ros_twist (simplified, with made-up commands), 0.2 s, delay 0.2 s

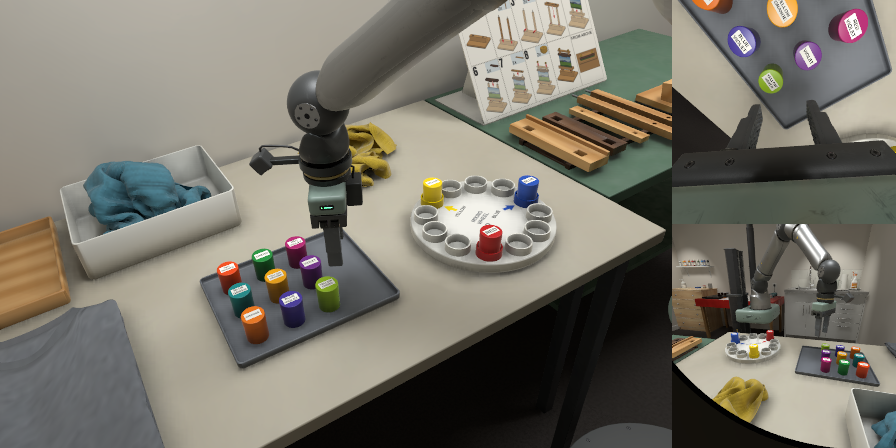R 459 -398 872, -1 0 -100, -50 -86 0, 50. Base. Camera 715 156 1361, -34 -73 -60, -87 48 -9

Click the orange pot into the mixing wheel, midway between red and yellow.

twist: {linear: {x: 0.221, y: 0.004, z: -0.007}, angular: {x: 0.00, y: 0.00, z: 0.00}}
gripper: {position: 0.050}
cmd_vel: {linear: {x: 0.000, y: 0.000}, angular: {z: 0.00}}
